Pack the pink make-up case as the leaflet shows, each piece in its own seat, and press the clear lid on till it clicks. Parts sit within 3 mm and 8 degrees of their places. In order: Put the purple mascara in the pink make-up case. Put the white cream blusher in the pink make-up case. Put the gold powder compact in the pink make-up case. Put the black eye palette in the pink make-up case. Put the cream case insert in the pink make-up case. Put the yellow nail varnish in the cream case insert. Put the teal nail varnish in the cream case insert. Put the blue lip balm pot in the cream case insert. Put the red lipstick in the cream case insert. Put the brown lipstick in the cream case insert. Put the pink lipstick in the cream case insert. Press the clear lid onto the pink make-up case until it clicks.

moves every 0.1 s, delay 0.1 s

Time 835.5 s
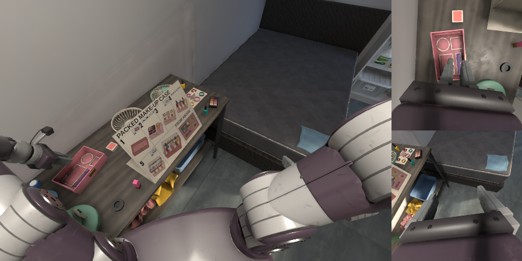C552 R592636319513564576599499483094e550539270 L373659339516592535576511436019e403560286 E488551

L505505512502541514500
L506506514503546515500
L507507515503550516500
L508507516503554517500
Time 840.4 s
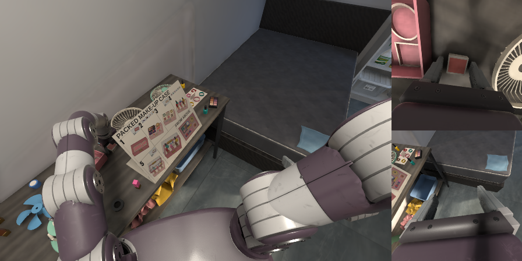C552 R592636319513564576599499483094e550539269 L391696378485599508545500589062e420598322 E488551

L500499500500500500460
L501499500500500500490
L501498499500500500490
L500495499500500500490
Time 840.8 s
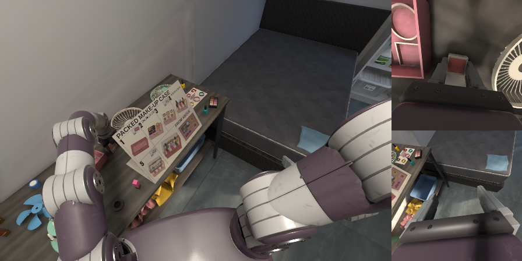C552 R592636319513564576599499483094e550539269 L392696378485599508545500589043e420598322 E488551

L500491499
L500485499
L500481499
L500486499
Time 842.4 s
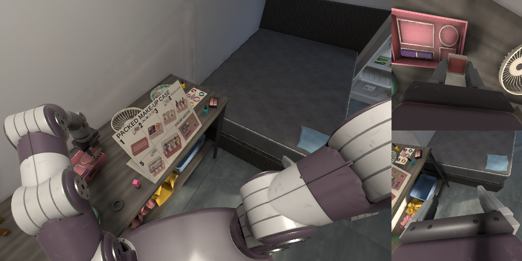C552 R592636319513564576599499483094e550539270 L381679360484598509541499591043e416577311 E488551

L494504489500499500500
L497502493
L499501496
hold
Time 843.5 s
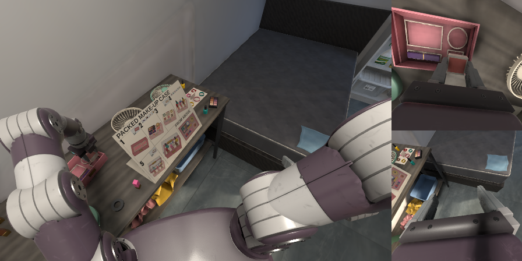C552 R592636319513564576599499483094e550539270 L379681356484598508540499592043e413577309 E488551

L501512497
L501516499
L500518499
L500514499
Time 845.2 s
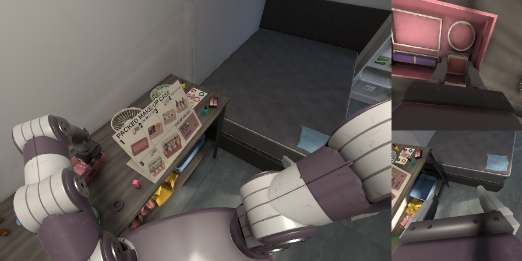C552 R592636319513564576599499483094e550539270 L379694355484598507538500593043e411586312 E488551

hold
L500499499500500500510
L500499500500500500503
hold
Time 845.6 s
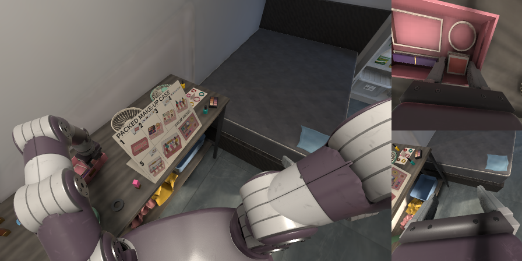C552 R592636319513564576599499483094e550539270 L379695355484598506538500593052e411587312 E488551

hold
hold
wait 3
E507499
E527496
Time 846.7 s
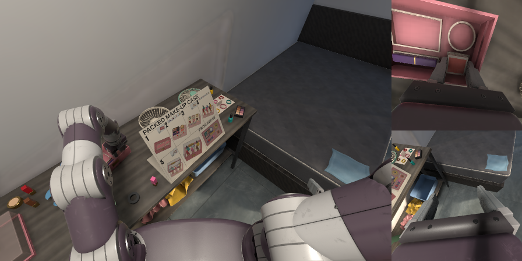C550 R611637293531564570592499460094e558540256 L413695380486598510559500581046e434587331 E502549

E654477
E653477
E641479
E617483
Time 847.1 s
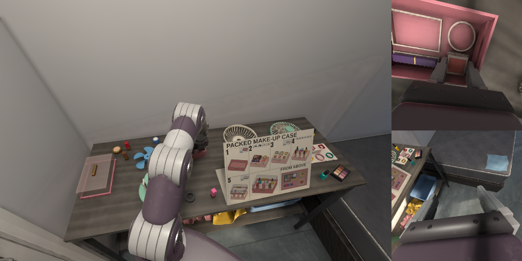C544 R626639205569564533544499410094e561542210 L531698400496598517597500523046e515590348 E542543

E585488
hold
hold
hold
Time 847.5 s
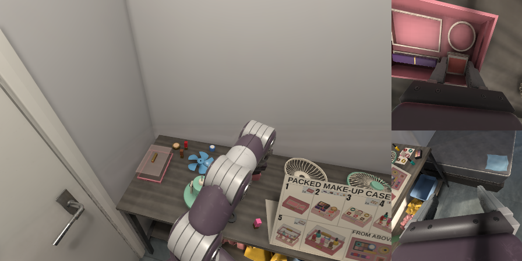C542 R614640171576564513517499402094e554543194 L577698384501598518600500496046e547590339 E558541

hold
hold
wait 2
L499488500
L499475500
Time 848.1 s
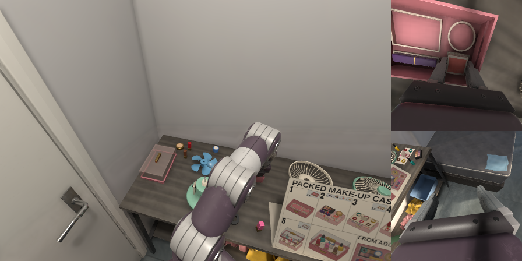C541 R614640169576564512516499401094e553543193 L579698383501598517600500494046e549589338 E559541

L499462500
L499456499
L499453500
L499453500
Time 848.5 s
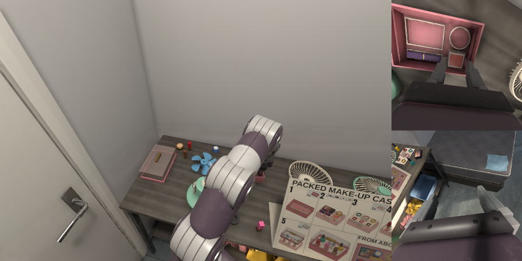C541 R614640169576564512516499401094e553543193 L579685383501598518600500494046e546581335 E559541

L499457500
L499463500
L500471500
L499478500
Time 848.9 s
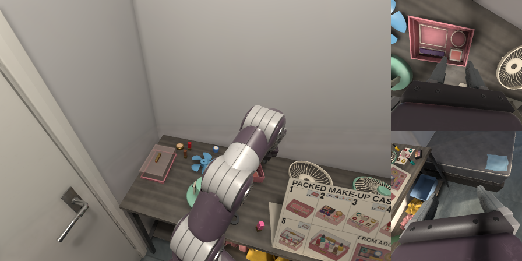C541 R614640169576564512516499401094e553543193 L579668383502598518600500494046e542571331 E559541

L499487500
hold
hold
L500500499
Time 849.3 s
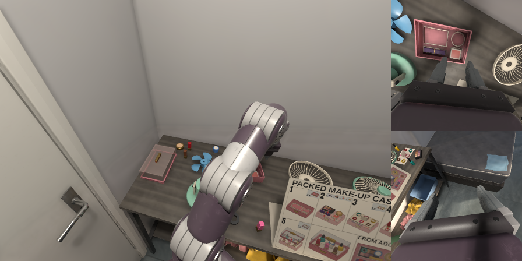C541 R614640169576564512516499401094e553543193 L579662383501598517600500494046e541568330 E559541

hold
L499500499500498499500
L498501501499494497500
L498502502499489495500
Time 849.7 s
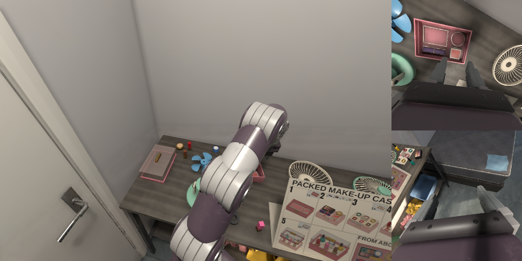C541 R614640169576564512516499401094e553543193 L579662383502598517600499496046e541568330 E559541

L497503504499482492500
L496504506498475489500
L494505509497468487500
L492505512496462485500
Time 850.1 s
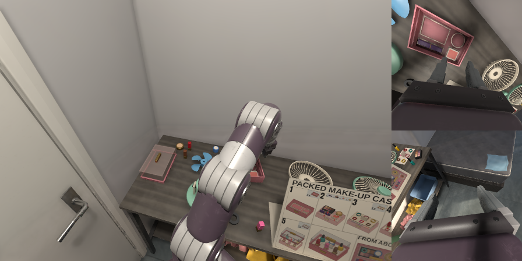C541 R614640169576564512516499401094e553543193 L578664386510598516594485532046e538569332 E559541

L489505516496455482500
L485504520495449480500
L480504523494443479500
L474504527493438477500
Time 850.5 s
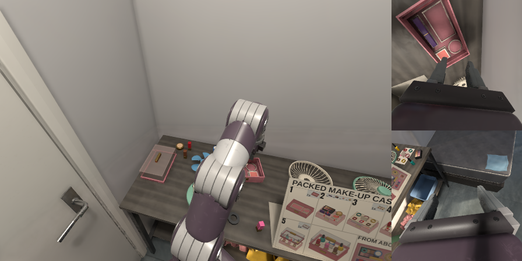C541 R614640169576564512516499401094e553543193 L573666393523595520553471580046e534569335 E559541

L466503531493432475500
L456504533493427474500
L446503534493423472500
L434505532494420470500
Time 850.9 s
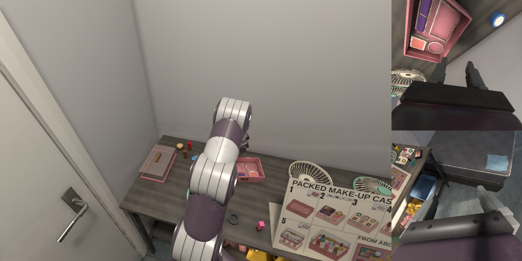C541 R614640169576564512516499401094e553543193 L559669406528589536451481585046e525570339 E559541

L422505527495416470500
L412507519497414469500
L409508509500414469500e474504501
Re500499500 L415507500503416469500e478503502
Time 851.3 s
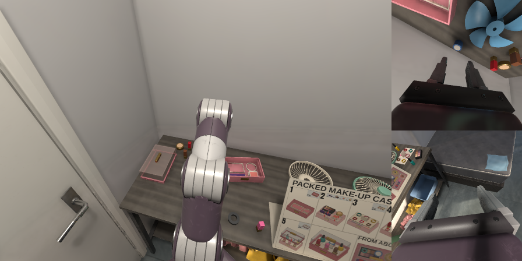C541 R614640169576564512516499401094e554543193 L527671417510583555404523483046e514571342 E559541

L428505495506420469500
L443504492508425470500
L458501492510430470500
L470500492512434471500e497501504
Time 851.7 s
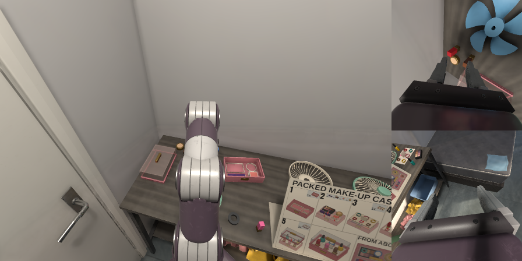C541 R614640169576564512516499401094e554543193 L497674416481581555502556417046e506573342 E559541

Re499501501 L475499492514437473500e499499506
L478500491515439475500e499499506
L480502489516441477500e499502503
L482501488516444479500e499502503
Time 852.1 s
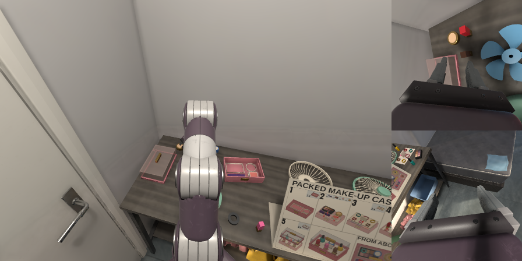C541 R614641169576564512516499401094e554544193 L488675413468582548574553459046e505574344 E559541

L484502486515448481500e498501503
Re501499499 L486501486515451483500e498499504
L488502486514454486500e499501503
Re499502502 L490502486512458488500e499500503
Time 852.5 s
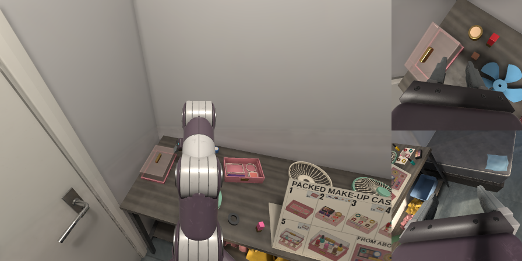C541 R614641169576564512516499401094e554544192 L481677408459583538590529533046e504574345 E559541

L492502486511463490500e499501502
L494502487510468492500e499501501
L495502489509472493500e499501501
L496501491507477495500e498500502
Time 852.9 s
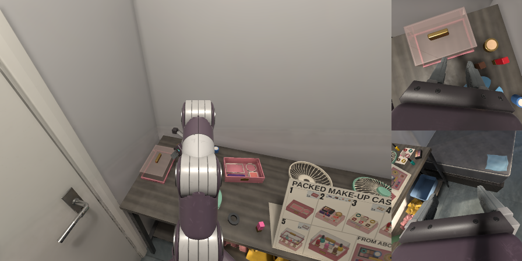C541 R614641169576564512516499401094e554544193 L478678403455585528563509577046e504574346 E559541

Re501500499 L497500493505483496500e499499503
L499500495503489498500
L500500496502494499500
hold
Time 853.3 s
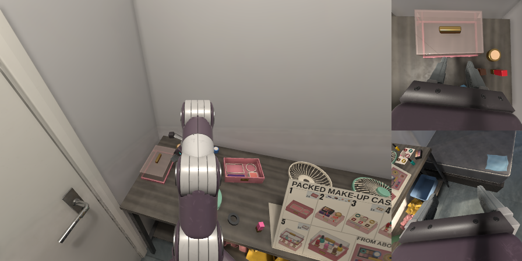C541 R614641169576564512516499401094e554545193 L477679401454586523544500590046e503575347 E559541

L500499499500499500500
hold
hold
L500499510500501500522
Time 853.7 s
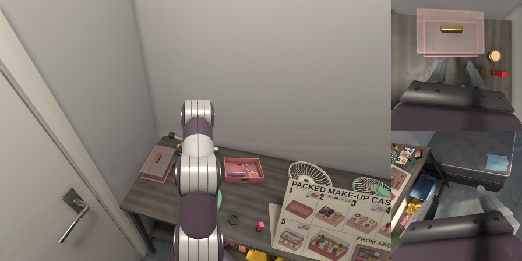C541 R614641169576564512516499401094e554545193 L477679401453586522543500590046e503575347 E559541

L500499522
L500499535
L500500543500500500500
L501500547
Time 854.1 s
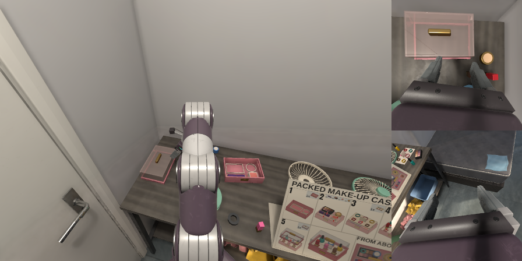C541 R614641169576564512516499401094e554545193 L477679414454586522544500590068e503581353 E559541

L501501547
L500507544
L500514539
L500520529
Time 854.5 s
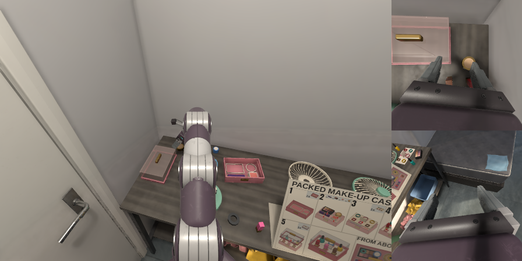C541 R614641169576564512516499401094e554545193 L477681430454586522544501590068e504593359 E559541

L501522519501501500500
L500519510
L500513504501500500500
L500508502
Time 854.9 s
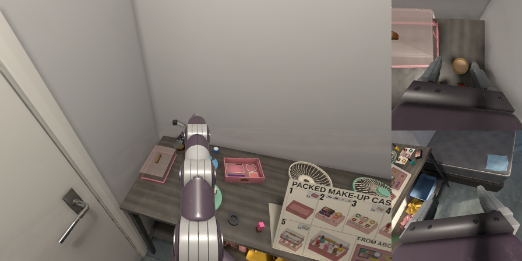C541 R614641169576564512516499401094e554545192 L477690438454586522544501590068e504611363 E559541

L500504501
hold
hold
hold
hold
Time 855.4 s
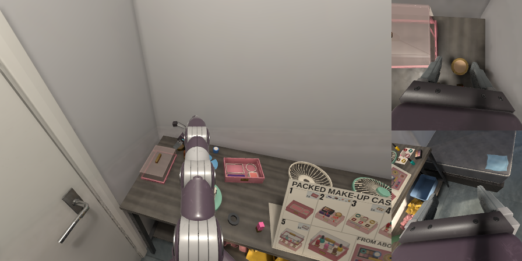C541 R614641169576564512516499401094e554545193 L477691438454586522544500590068e504612363 E559541

hold
hold
L501498499
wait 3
L501505503
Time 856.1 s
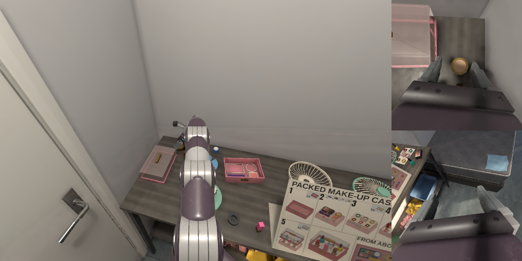C541 R614641169576564512516499401094e554545193 L478691438454586522544500590068e504612363 E559541

L502511507
L502515507
L501515505
L501513501
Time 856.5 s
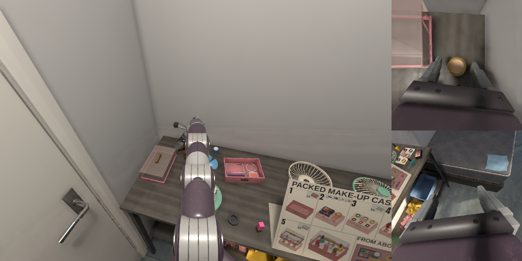C541 R614641169576564512516499401094e554545193 L478696441454586522544501590068e504621364 E559541

L500508499
L500503500
hold
hold
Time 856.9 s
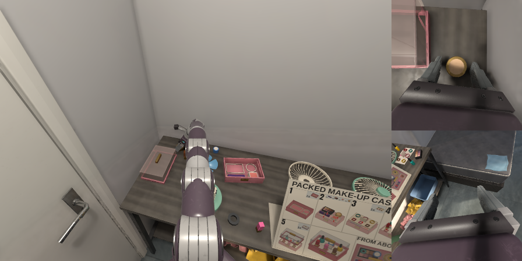C541 R614641169576564512516499401094e554545193 L478700441454586522544500590068e504628363 E559541

L500498499501500500460
L500499499501500500460
L500499499500500500460
L500499499500500500490
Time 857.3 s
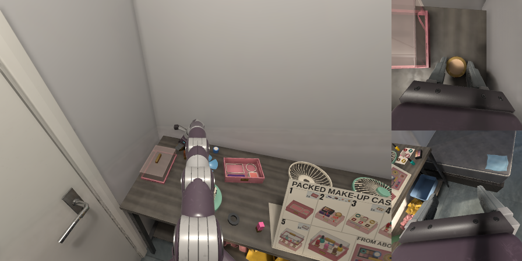C541 R614642169576564512516499401094e554545193 L478699441454586523544500590047e504627363 E559541

L500498499500500500490
L500495499500500500490
L500491499
L500484499
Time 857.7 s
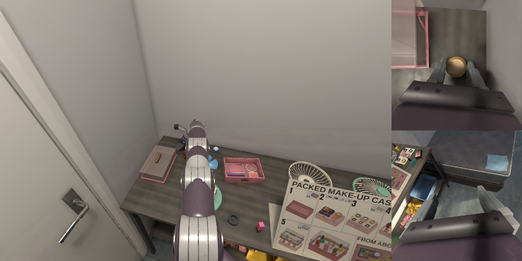C541 R614641169576564512516499401094e554545193 L478699441454586523544500590047e504626363 E559541

L500480498
L500485499
L500493499
hold
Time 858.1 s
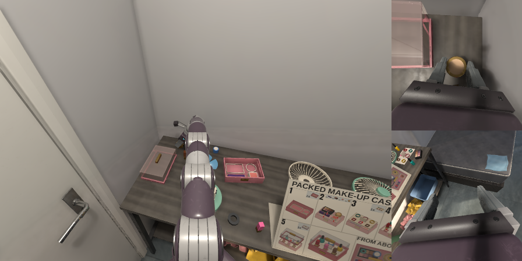C541 R614642169576564512516499401094e554545193 L478693441454586523544500590047e504620364 E559541

hold
L505487497500502500500
L512474495500504500500
L520462492500506500500
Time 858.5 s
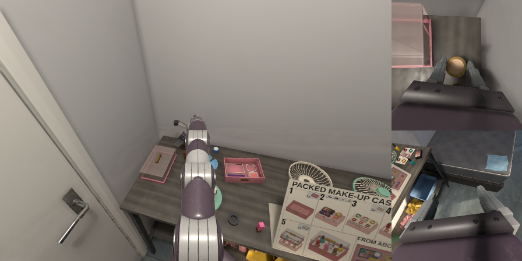C542 R614641169576564512516499401094e554545192 L479690441454586524546500589047e504617363 E559541

L526461489500508499500
L537470485499512499500
L546485482499515500500
L551495480499517500500
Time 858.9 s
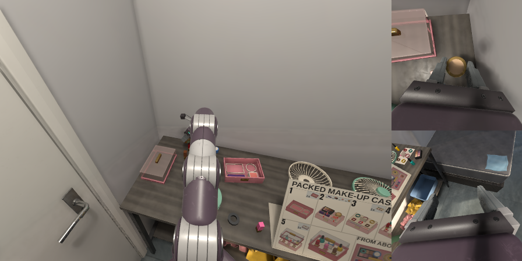C541 R614641169576564512516499401094e554545193 L492677436458586530558499582047e509596360 E559541

L552498479499517500500
L552499479499517499500
L552500479499517499500
L553500479499517499500
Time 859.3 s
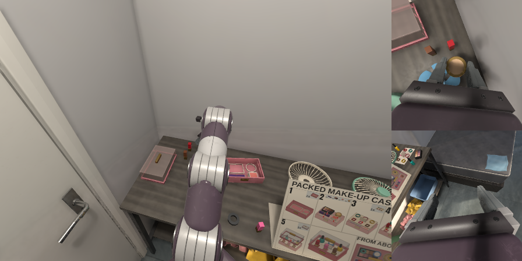C541 R614641169576564512516499401094e553545193 L513677427466586539576500565047e518586353 E559541

L553500479500517500500
L553500479500518500500
L553501479500518499500
L553501480499517499500
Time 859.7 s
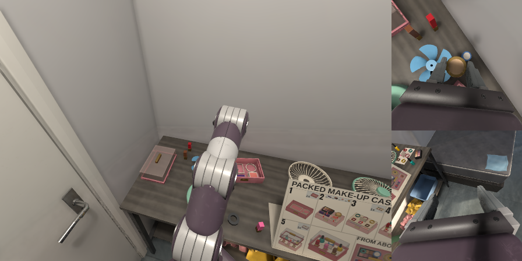C541 R614642169576564512516499401094e553545193 L534677419477586546589500545047e528581347 E559541

L553501479499517500500
L553501479500518500500
L552503478500518499500
L551506479499517499500
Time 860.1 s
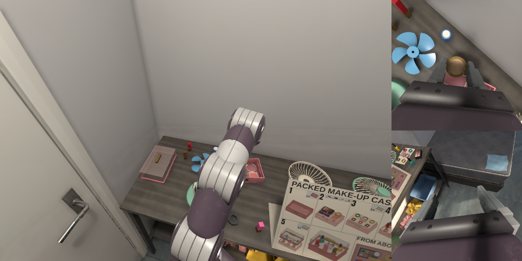C541 R614642169576564512516499401094e553545193 L556678410489586550598500522047e536579341 E559541

L548509481499516499500
L541511484500513500500
L533511486500511500500
L523508490500508499500
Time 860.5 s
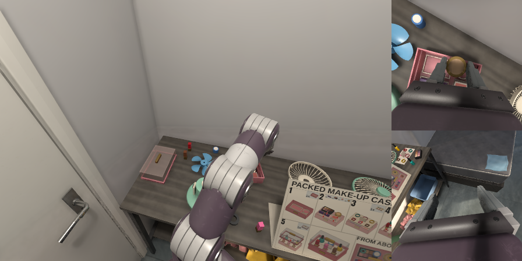C541 R614642169576564512516499401094e553545193 L574682402499586551600501502047e544582337 E559541

L515506493500505499500
L507503496500503500500
L504501498500502500500
hold
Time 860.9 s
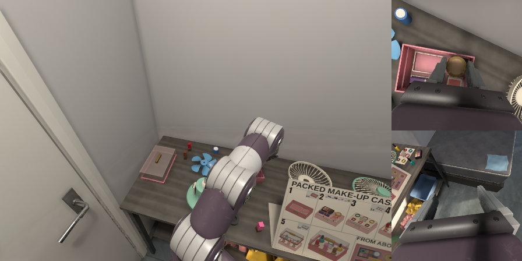C541 R614642169576564512516499401094e553545193 L580684399502586551600500495047e548584335 E559541

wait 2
L499499499
hold
L500500499
L502502499501500499500
L503505500501500498500
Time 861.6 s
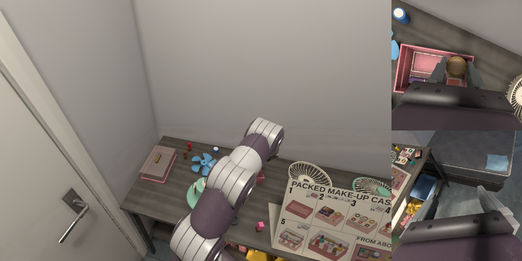C541 R614642169576564512516499401094e553545193 L580685399503586551600500494047e548584335 E559541

L502510500
L500515499
L499519499
L499517500
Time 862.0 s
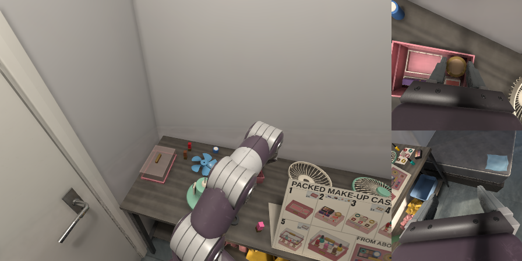C541 R614642169576564512516499401094e553545193 L581691399504586551600499494047e549590336 E559541

L499512499
L499506499
hold
hold
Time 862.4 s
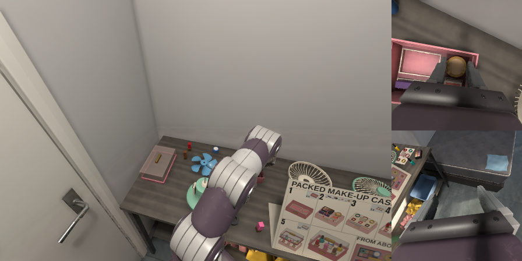C541 R614642169576564512516499401094e553545193 L581695399504586551600499494047e550593337 E559541

hold
hold
hold
L499499500
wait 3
L500500499
L500502500
L500504500
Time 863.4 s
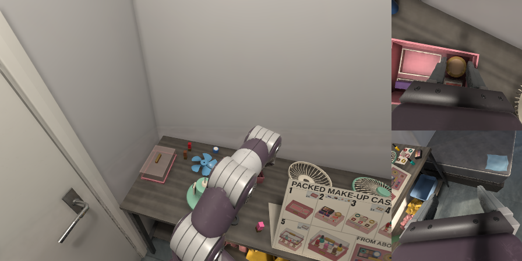C541 R614642169576564512516499401094e553545193 L581696399504586551600499494047e550594337 E559541

L500506500
L500506499500501500500
L500504499
L499502499
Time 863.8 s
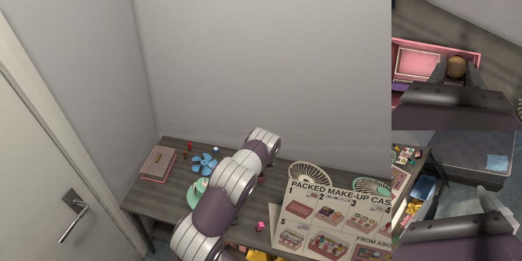C541 R614642169576564512516499401094e553545193 L581698400504586551600499494047e550595338 E559541

hold
hold
hold
L498500499500500500510
L498499499500500500505
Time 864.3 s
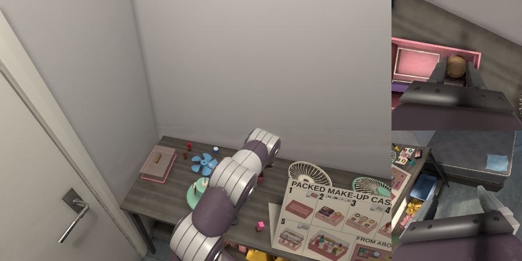C541 R614642169576564512516499401094e553545193 L581698400504586551600499493047e550596338 E559541

hold
hold
hold
hold
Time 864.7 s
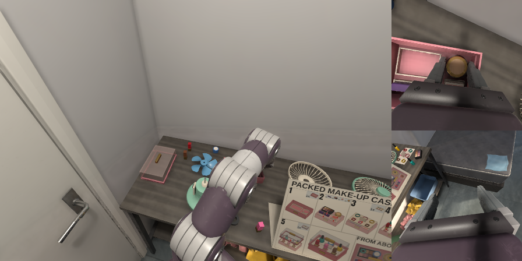C541 R614642169576564512516499401094e553545193 L581698399504586551600499493052e550596337 E559541

L499487500
L499473500
L499458500
L499451499
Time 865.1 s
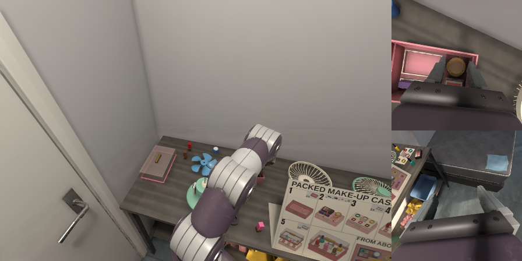C541 R614642169576564512516499401094e553545193 L581689399505586552600499493052e549588336 E559541

L500446499
L500446500
L500446500
L499448500
